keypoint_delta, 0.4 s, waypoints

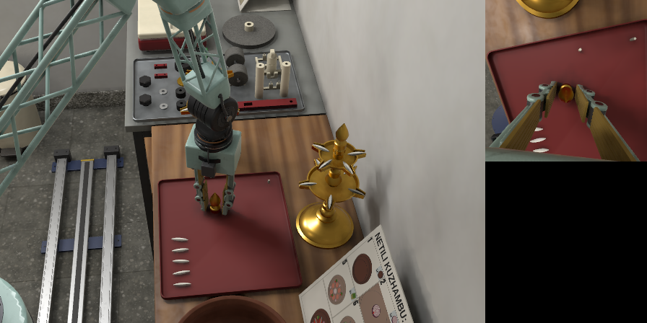R -50 1248 1002, 0 100 0, 98 0 -21, 44. Camera 1283, 1 74 68, 100 -2 0

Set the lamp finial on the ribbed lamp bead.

R500500500542500491458500509
